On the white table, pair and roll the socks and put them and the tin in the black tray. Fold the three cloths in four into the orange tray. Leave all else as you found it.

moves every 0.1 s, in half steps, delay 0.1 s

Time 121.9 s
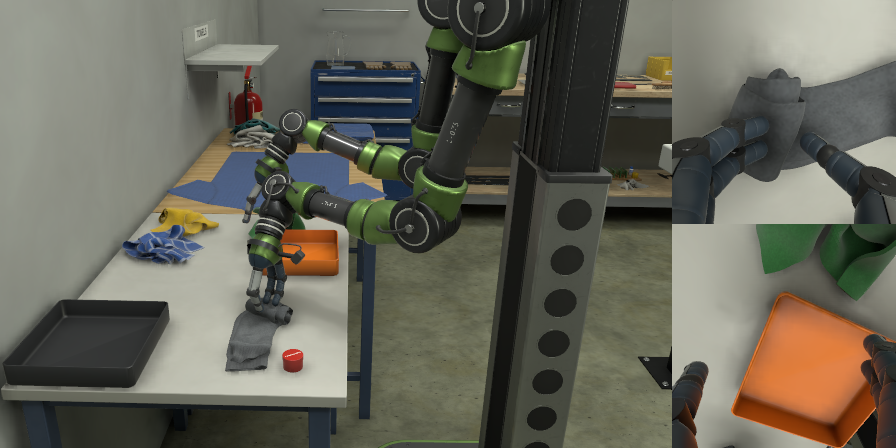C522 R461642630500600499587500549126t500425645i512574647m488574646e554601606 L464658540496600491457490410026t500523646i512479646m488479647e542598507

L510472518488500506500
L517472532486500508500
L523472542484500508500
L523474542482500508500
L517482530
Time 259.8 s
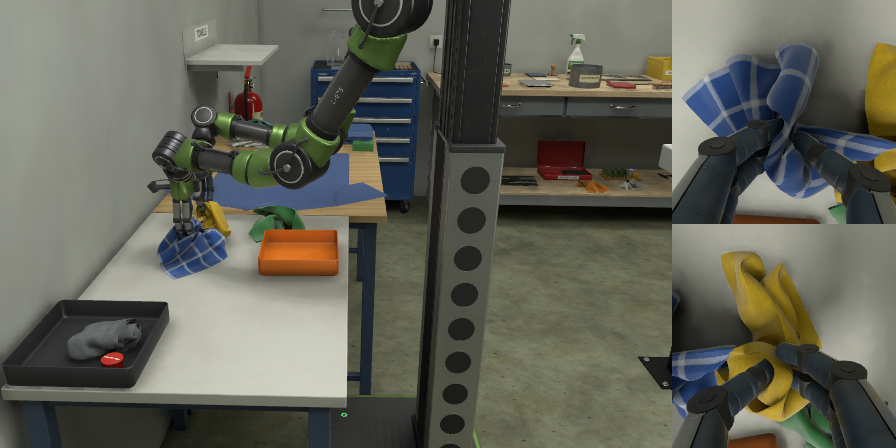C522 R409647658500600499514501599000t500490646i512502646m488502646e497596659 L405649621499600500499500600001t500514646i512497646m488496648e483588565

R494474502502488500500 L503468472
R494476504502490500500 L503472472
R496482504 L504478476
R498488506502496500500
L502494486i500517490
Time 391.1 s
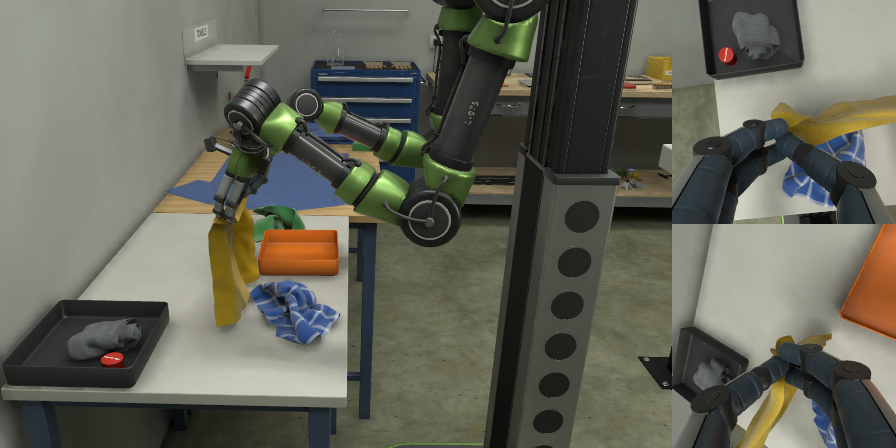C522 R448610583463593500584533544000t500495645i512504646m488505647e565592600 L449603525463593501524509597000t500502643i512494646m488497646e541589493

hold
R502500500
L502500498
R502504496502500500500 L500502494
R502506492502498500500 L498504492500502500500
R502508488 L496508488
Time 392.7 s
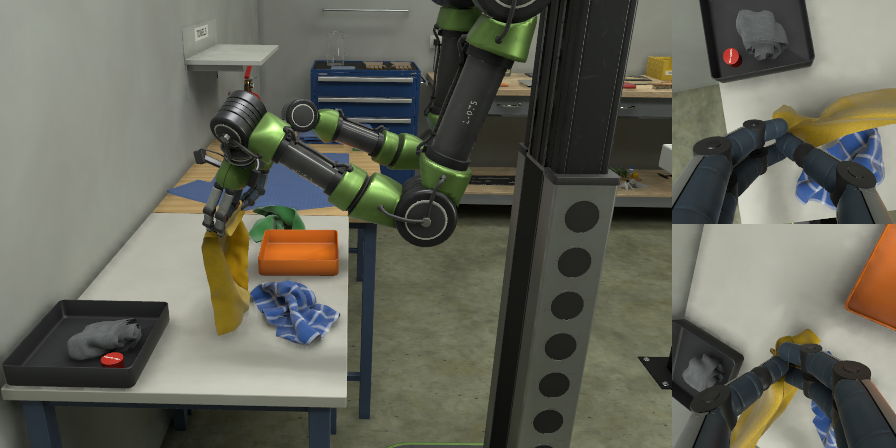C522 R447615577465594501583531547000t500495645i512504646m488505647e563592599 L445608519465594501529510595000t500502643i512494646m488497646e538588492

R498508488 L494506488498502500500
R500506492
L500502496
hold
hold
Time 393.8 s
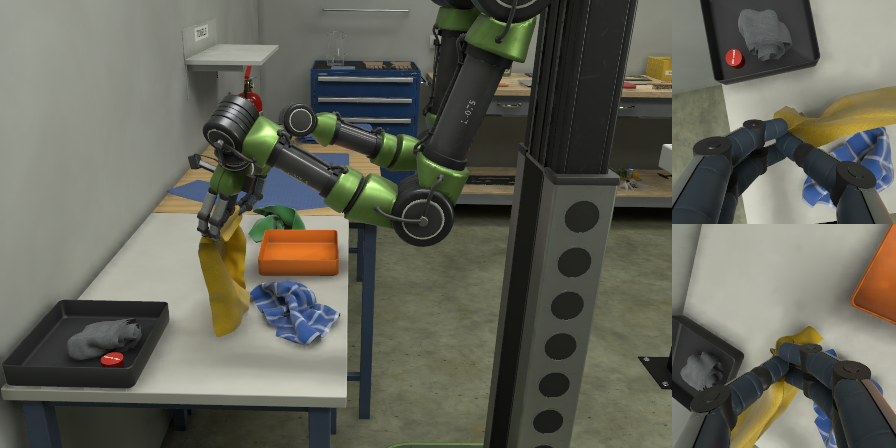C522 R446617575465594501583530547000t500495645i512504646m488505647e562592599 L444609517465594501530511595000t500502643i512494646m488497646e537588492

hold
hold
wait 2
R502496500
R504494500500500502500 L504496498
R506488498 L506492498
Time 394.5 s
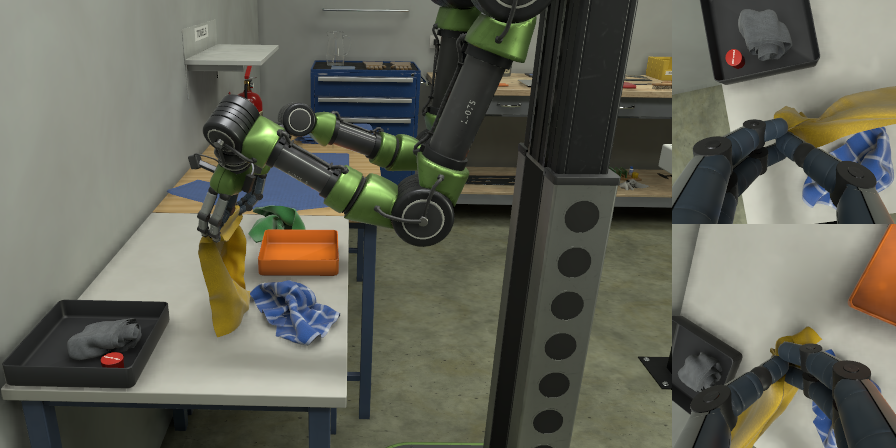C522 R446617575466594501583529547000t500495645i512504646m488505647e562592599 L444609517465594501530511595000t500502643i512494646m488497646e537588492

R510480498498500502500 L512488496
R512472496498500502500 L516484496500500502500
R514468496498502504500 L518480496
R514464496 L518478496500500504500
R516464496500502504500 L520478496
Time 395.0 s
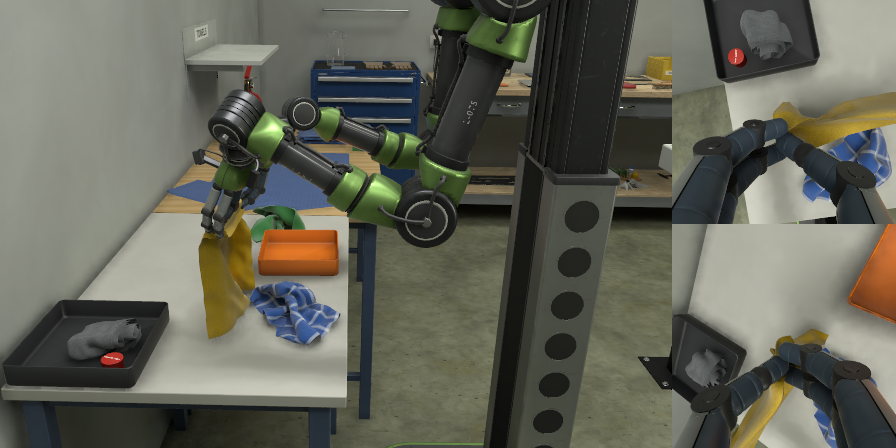C522 R448612574464593501583531547000t500495645i512504646m488505647e563592599 L446606516464593501530511595000t500502643i512494646m488497646e538588492

R516462496 L520478494
R518464496498502504500 L522478494500500502500
R518464496 L522480494500500504500
R522466496498502504500 L524480496500498504500
R524468496 L524480496502498504500
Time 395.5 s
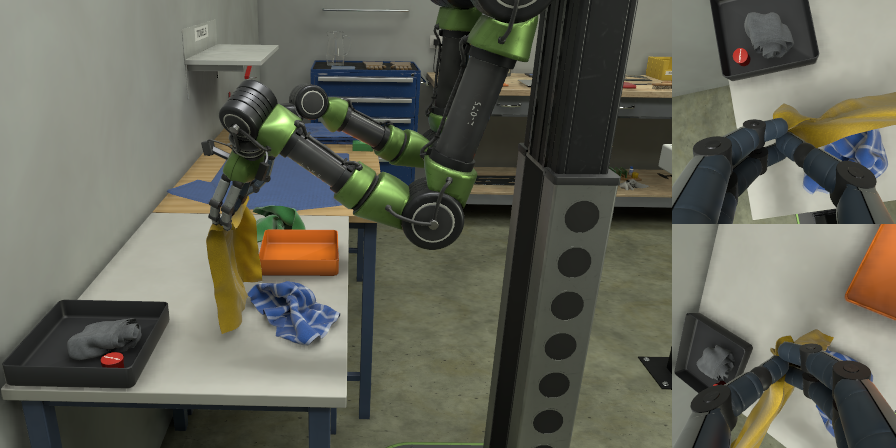C522 R451604573462592500582534545000t500495645i512504646m488505647e565592599 L450601515462592501530512595000t500502643i512494646m488497647e542589491

R524468496500502504500 L522482496502496504500
R522470496 L520484496
R518474498500502504500 L518486498
R512482498 L514490498500498502500
R508490498
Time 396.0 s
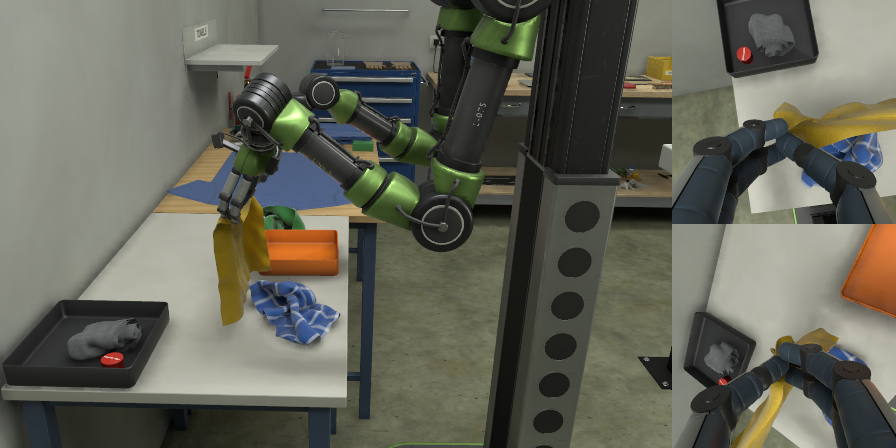C522 R455598573459591501582536544000t500495645i512504646m488505647e567592600 L454598514460592501528511595000t500502643i512494646m488497646e545590491

L506496500
hold
L502498500
hold
hold
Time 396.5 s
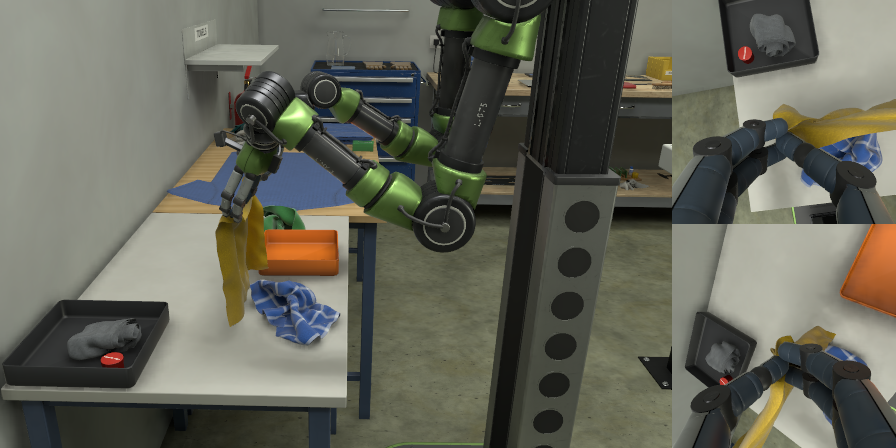C522 R455598572459591501582536544000t500495645i512504646m488505647e567592600 L455598514460592500527511596000t500502643i512494646m488497646e545590491

hold
hold
hold
hold
hold
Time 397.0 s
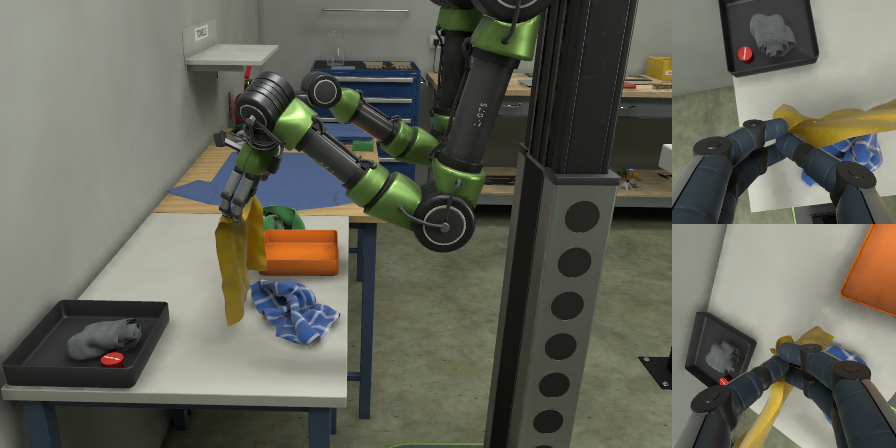C522 R455598572459591501582536544000t500495645i512504646m488505647e567592600 L454598514460592500527511596000t500502643i512494646m488497646e545590491

hold
hold
hold
R504498502
R504498504
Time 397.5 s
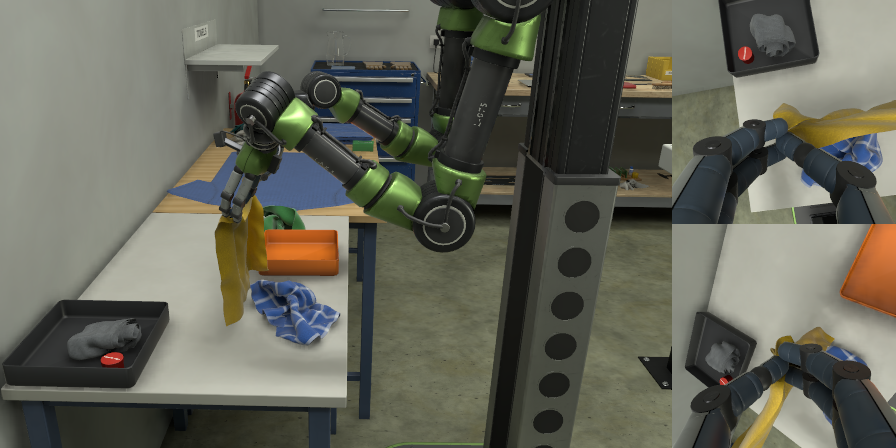C522 R455598572459591501582536544000t500495645i512504646m488505647e567592600 L454598514460592500527511596000t500502643i512494646m488497646e545590491

hold
R502500504
R502500504
R502500506
hold
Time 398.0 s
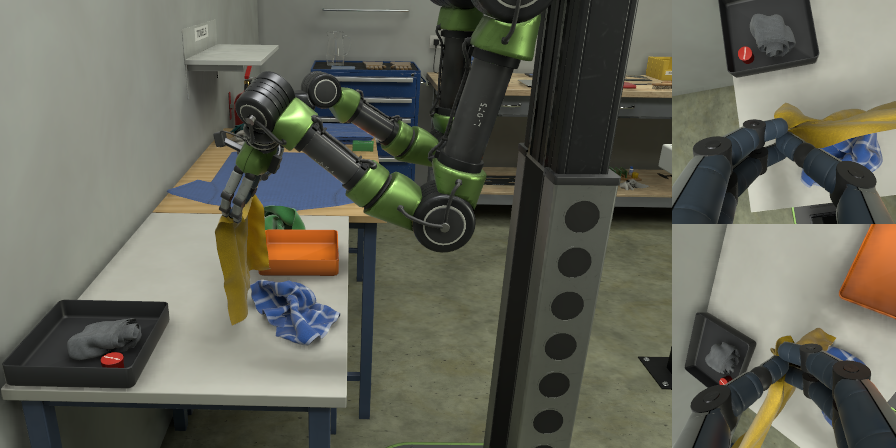C522 R456598573459591501582536544000t500495645i512504646m488505647e568592600 L454598514460592500527511596000t500502643i512494646m488497646e545590491

hold
R502498502
hold
hold
hold
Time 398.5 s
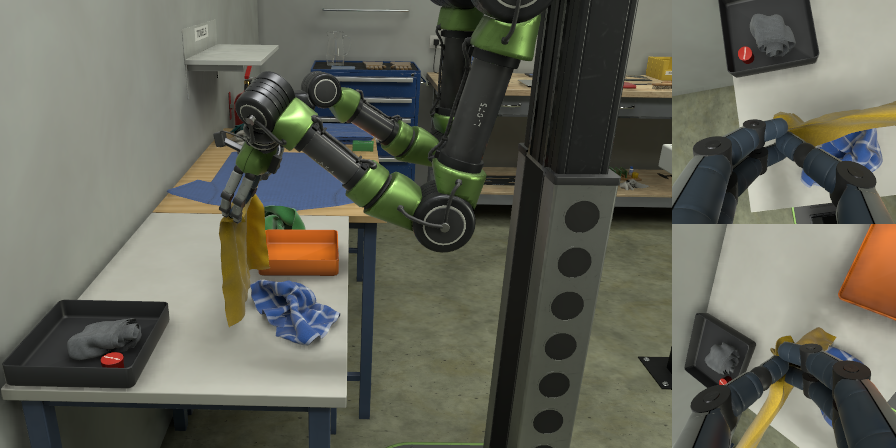C522 R456598574459591501582536544000t500495645i512504646m488505647e568592600 L454598514460592500527511596000t500502643i512494646m488497646e545590491

hold
hold
hold
hold
hold
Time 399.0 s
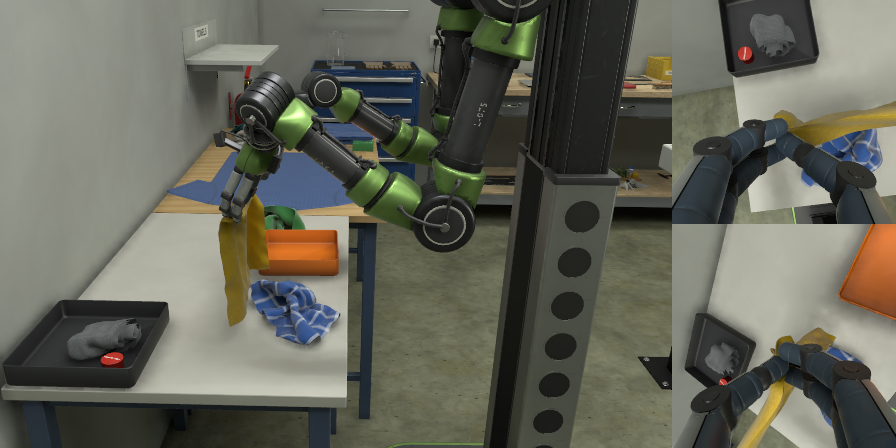C522 R456598574459591501582536544000t500495645i512504646m488505647e568592600 L454598514460592500527511596000t500502643i512494646m488497646e545590491

hold
hold
R502498502
R502498504
R502498506
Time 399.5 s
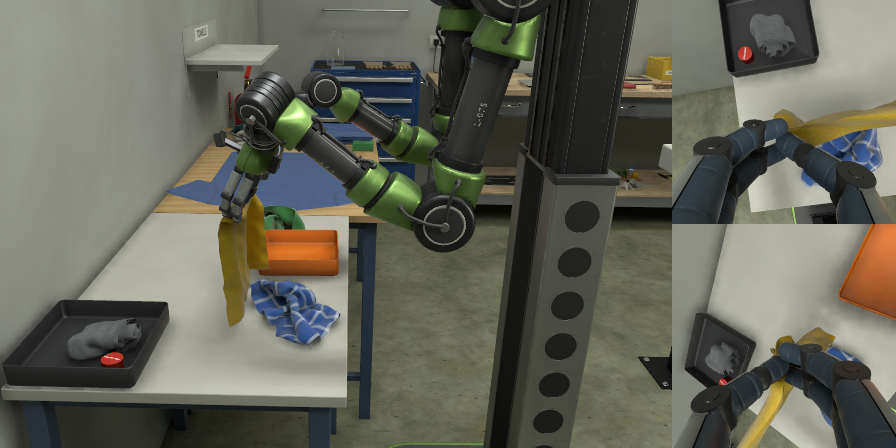C522 R456598574459591501582536544000t500495645i512504646m488505647e568592600 L454598514460592500527511596000t500502643i512494646m488497646e545590491

hold
R502500504
R502500504
hold
hold
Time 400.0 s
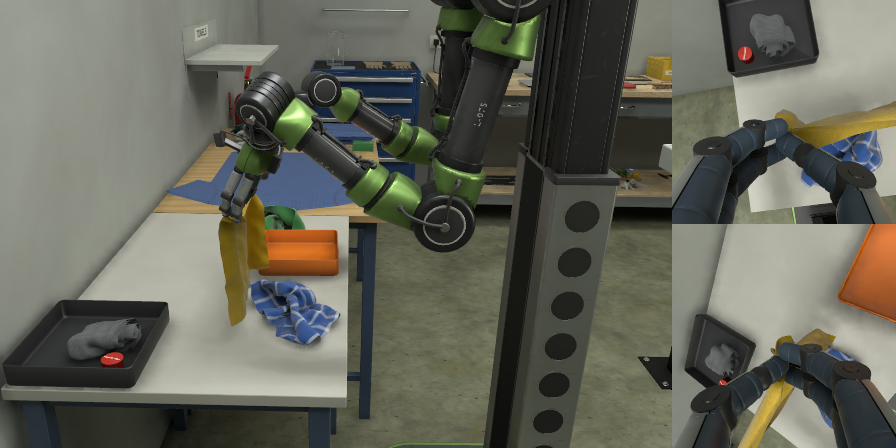C522 R455598575459591501582536544000t500495645i512504646m488505647e568592600 L454598514460592500527511596000t500502643i512494646m488497646e545590491

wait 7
R502498502
hold
R502498504
R504498506
R504498506
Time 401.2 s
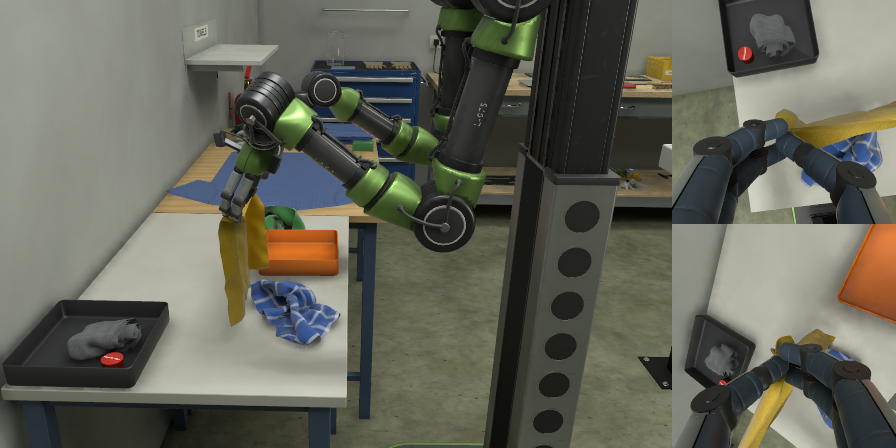C522 R455598575459591501582536544000t500495645i512504646m488505647e568592600 L454598514460592500527511596000t500502643i512494646m488497646e545590491

hold
R502498504
hold
hold
hold
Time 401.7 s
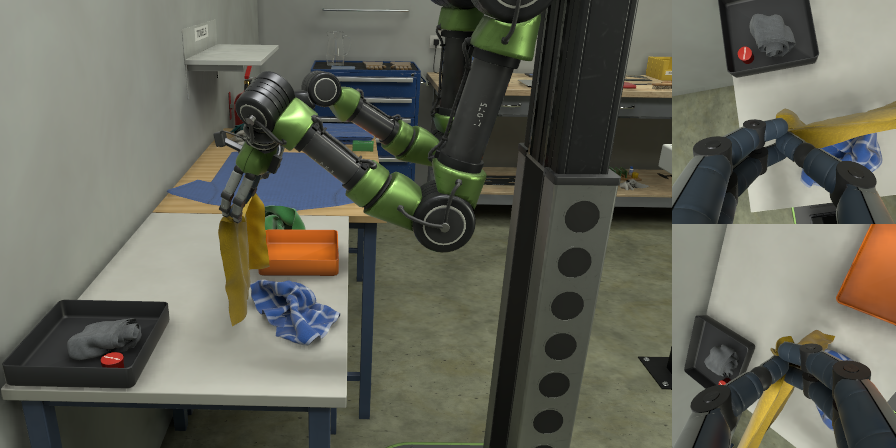C522 R456598576459591501582536544000t500495645i512504646m488505647e568592600 L454598514460592500527511596000t500502643i512495646m488497646e545590491

R502500502
R502502502 L502502500
R500510502 L502506504
R498516502 L500510506500500498500
R496522504500500498500 L500514508
R496524504498500496500 L498518510502500496500
R494526506 L498520514
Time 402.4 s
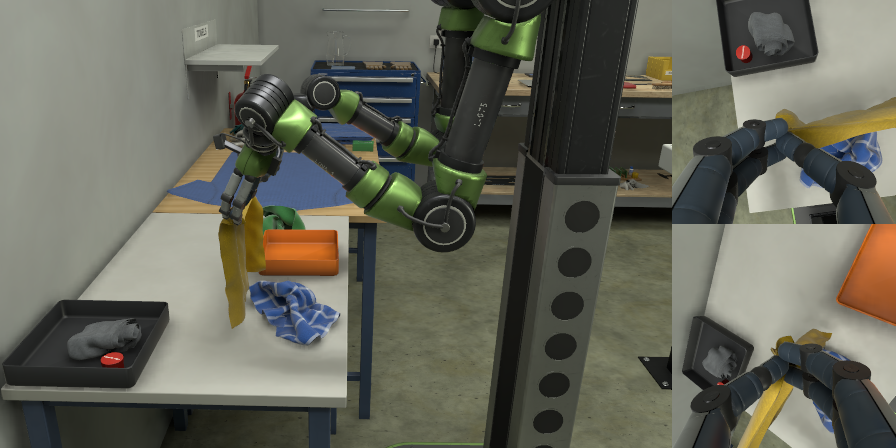C522 R455600576460591501582536544000t500495645i512504646m488505647e569592600 L454599515461592500527511596000t500502643i512494646m488497646e546590491

R494528506500500496500 L496516516500500498500
R494524510 L496512520500500498500
R492522514500502498500 L496508522
R490516520498504498500 L494506522500502498500
R488514524 L494506524498502498500
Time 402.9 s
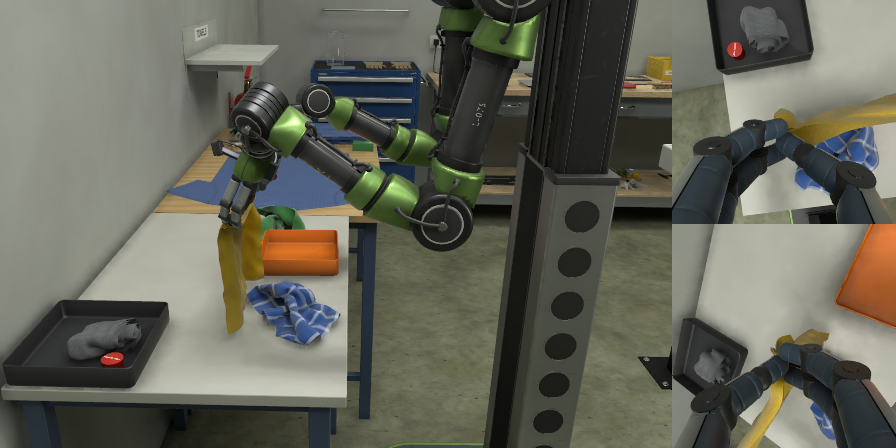C522 R453606578462593500583534544000t500495645i512504646m488505647e568592600 L453603518463593501527510596000t500502643i512494646m488497646e545590491

R488512526498504496500 L494506524498502498500
R490512526 L494504524500502498500
R490512526500504498500 L494504524500504498500
R490512526498504498500 L494504524
R488512524498504498500 L492506524500504498500
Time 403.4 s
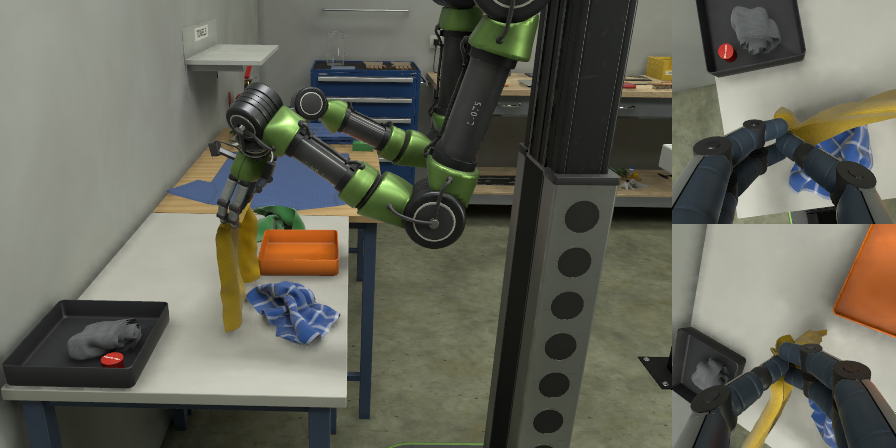C522 R451609583464593500585532541000t500495645i512504646m488505647e567592600 L451604523464593501529510595000t500502643i512494646m488497646e542589493

R486512524498504498500 L490506522500502498500
R484514520500504498500 L488508520500502498500
R484516518500504498500 L486508516498502498500
R484518516500504498500 L486510514498504498500
R484518516 L486510514
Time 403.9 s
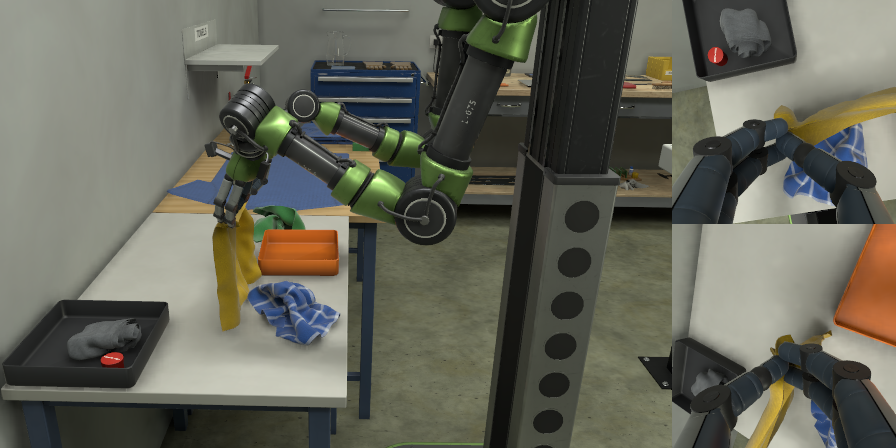C522 R447612588466594500587531539000t500495645i512504646m488505647e564592599 L449606528466594501531510594000t500502643i512494646m488497646e539588494

R484516514498504500500 L486510514500504498500
R486514512 L488508512
R492510508 L492506508
hold
R500500502 L500500502
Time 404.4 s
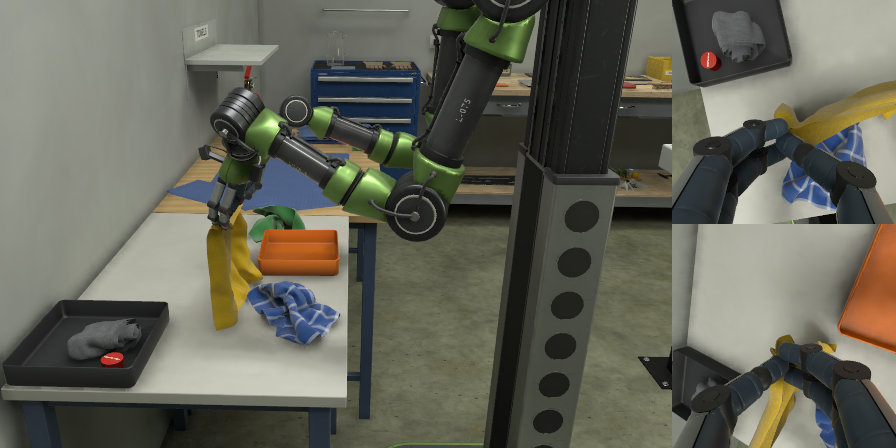C522 R444616591466594500588531536000t500495645i512504646m488505647e562592599 L446608531467594501533511594000t500502643i512495646m488497646e536587496

R502498500500500498500
hold
hold
R502500500
hold
